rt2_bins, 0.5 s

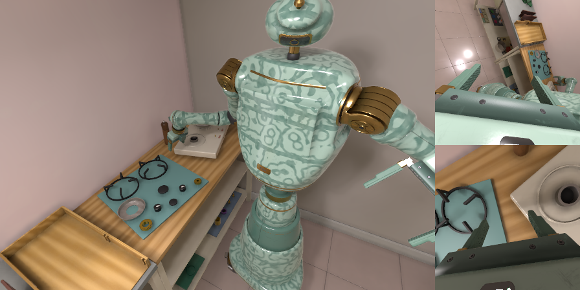R 144 -583 116, 2 -35 -94, -100 -7 0, 85. L 260 369 463, 53 -52 -67, -31 -85 41, 110. Base. Camera 686 335 842, -56 -59 -58, -70 71 -6

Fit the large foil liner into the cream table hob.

0 214 162 129 129 129 188 58 128 128 128 128 128 128 0 128 128 128
